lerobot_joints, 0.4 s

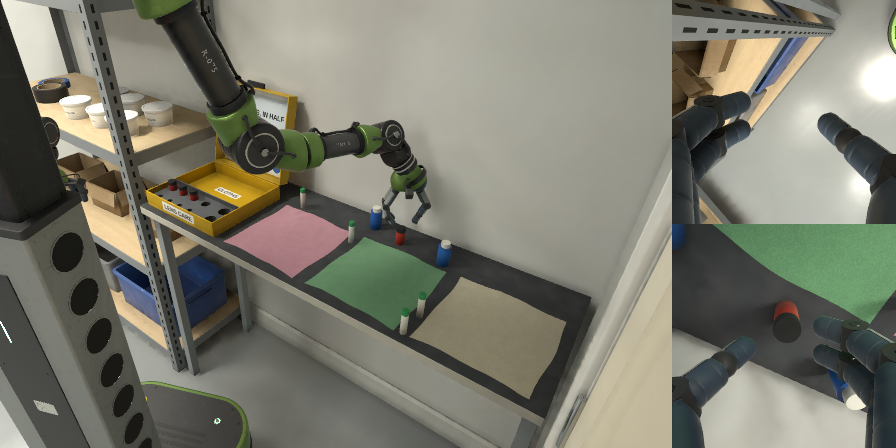R joints 41 15 70 -27 -55 -135, 453 -604 81, 0 1 -100, -22 97 1, 42, tips 0 -30 145, 12 29 147, -12 29 146. L joints 9 -36 118 0 -94 1, 269 250 82, 47 8 -88, -87 -15 -48, 50, tips 0 34 145, 12 -32 147, -12 -32 147. Torso joints 779. Base. Camera -578 -662 718, 82 19 -54, 24 -97 2
{"right_j1.pos": 41.5, "right_j2.pos": 15.5, "right_j3.pos": 70.2, "right_j4.pos": -26.9, "right_j5.pos": -54.8, "right_j6.pos": -134.9, "right_grip.pos": 34, "right_thumb_x.pos": 0.0, "right_thumb_y.pos": -30.3, "right_thumb_z.pos": 145.3, "right_index_x.pos": 11.5, "right_index_y.pos": 29.5, "right_index_z.pos": 146.5, "right_middle_x.pos": -11.5, "right_middle_y.pos": 29.0, "right_middle_z.pos": 146.3, "left_j1.pos": 8.7, "left_j2.pos": -35.8, "left_j3.pos": 118.3, "left_j4.pos": 0.2, "left_j5.pos": -93.9, "left_j6.pos": 1.2, "left_grip.pos": 39, "left_thumb_x.pos": 0.0, "left_thumb_y.pos": 34.2, "left_thumb_z.pos": 145.4, "left_index_x.pos": 11.5, "left_index_y.pos": -32.5, "left_index_z.pos": 146.7, "left_middle_x.pos": -11.5, "left_middle_y.pos": -32.5, "left_middle_z.pos": 146.7, "t1.pos": 778.6, "forward.pos": 0.0, "left.pos": 0.0, "turn_left.pos": 0.0}

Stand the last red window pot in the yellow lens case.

{"right_j1.pos": 41.5, "right_j2.pos": 16.5, "right_j3.pos": 64.3, "right_j4.pos": -28.7, "right_j5.pos": -50.3, "right_j6.pos": -131.9, "right_grip.pos": 34, "right_thumb_x.pos": 0.0, "right_thumb_y.pos": -30.4, "right_thumb_z.pos": 145.2, "right_index_x.pos": 11.5, "right_index_y.pos": 29.6, "right_index_z.pos": 146.5, "right_middle_x.pos": -11.5, "right_middle_y.pos": 29.1, "right_middle_z.pos": 146.3, "left_j1.pos": 8.6, "left_j2.pos": -35.8, "left_j3.pos": 118.3, "left_j4.pos": 0.2, "left_j5.pos": -93.9, "left_j6.pos": 1.2, "left_grip.pos": 40, "left_thumb_x.pos": 0.0, "left_thumb_y.pos": 34.4, "left_thumb_z.pos": 145.4, "left_index_x.pos": 11.5, "left_index_y.pos": -32.8, "left_index_z.pos": 146.8, "left_middle_x.pos": -11.5, "left_middle_y.pos": -32.8, "left_middle_z.pos": 146.8, "t1.pos": 778.6, "forward.pos": -0.1, "left.pos": -0.1, "turn_left.pos": 0.0}
